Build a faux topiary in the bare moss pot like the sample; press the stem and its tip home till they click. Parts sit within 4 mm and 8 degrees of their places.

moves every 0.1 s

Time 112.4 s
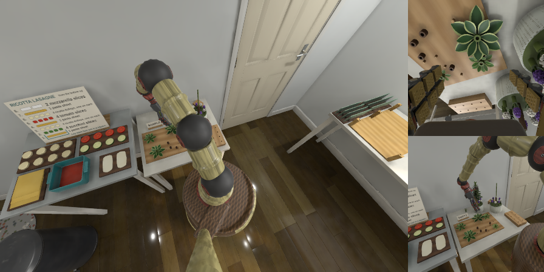C560 R437706409539592491507507599113e461574350

R492542499
R495538499
R498530499
R500520499
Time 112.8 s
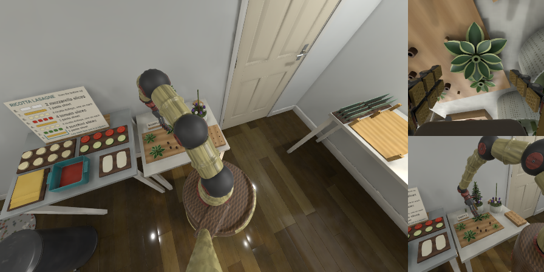C560 R435722409539592491507507599113e457585354

R501510498
R501504498
R500500499
hold
hold
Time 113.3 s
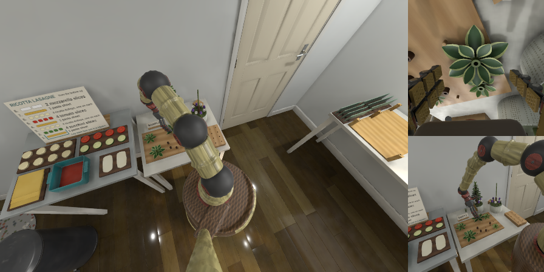C560 R435724409538592491507507600113e456587355

hold
R501501499500499501500
R501505499
R501510499499500500500
R501513499499500500493
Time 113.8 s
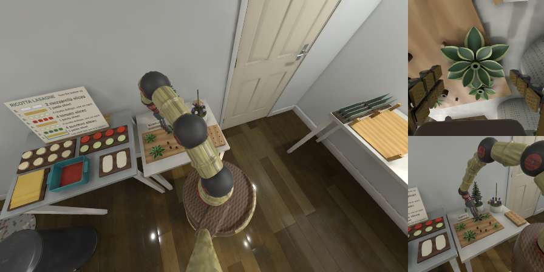C560 R435727409538592490506508600113e455589357

R501510499
R500504498
R500499499501500500500
hold
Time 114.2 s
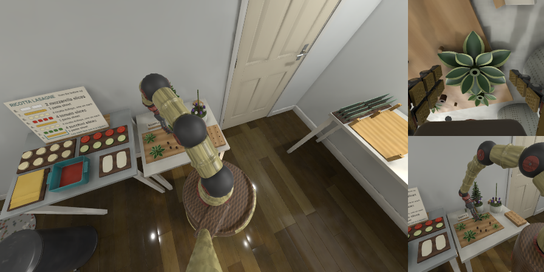C560 R435730409538592490506508599110e455591357

hold
R500499499500500500480
hold
hold
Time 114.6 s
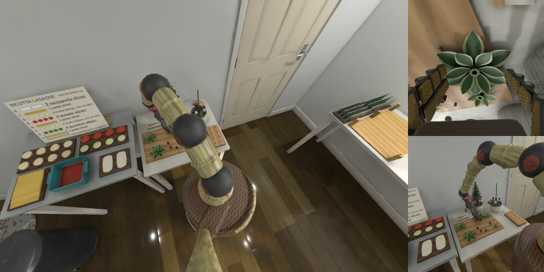C560 R435731409538592490506508599096e455592357

hold
hold
hold
hold
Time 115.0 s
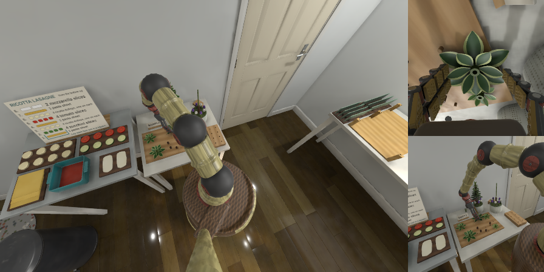C560 R435730409538592490506508599091e455591357

hold
hold
hold
R501499499500500500496
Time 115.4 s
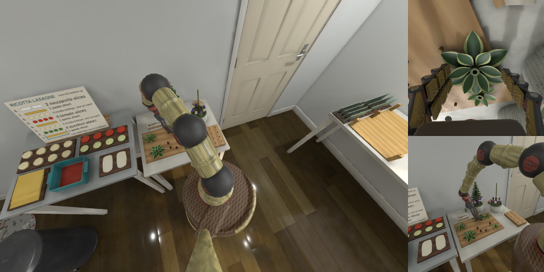C560 R435730409538592490506508599088e455592357

R501498499
R501494498
R501489498
R502480499501500500496
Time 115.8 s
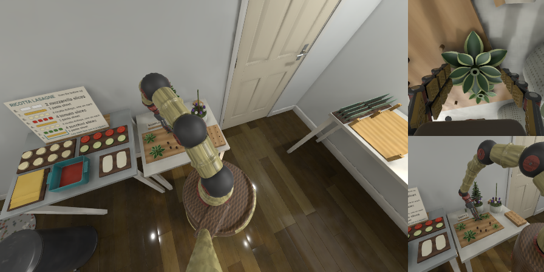C560 R436729409538592490506508599086e455590357

R504471499501500500509
R510462498500500501490
R516456497500500501500
R522452497501501501510
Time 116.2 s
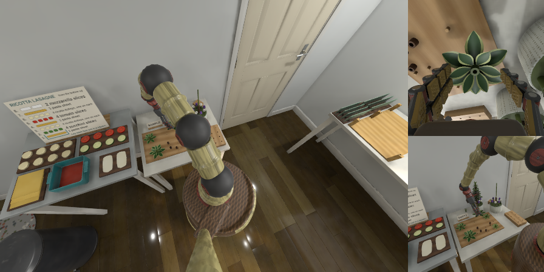C560 R440714409537593491506507600085e461578352

R527452497
R529452499501501501500
R528453501501501501500
R527452506501501502500
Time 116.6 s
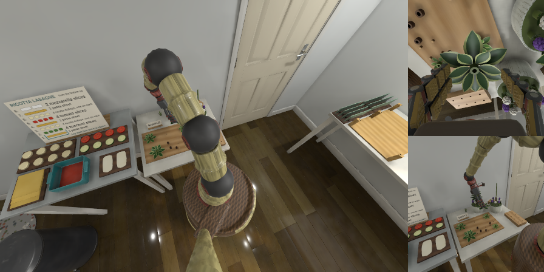C560 R451694409534594493507505600091e472562345

R526452510501501502494
R524452514502501502500
R522453516502501502500
R520452519502501502500
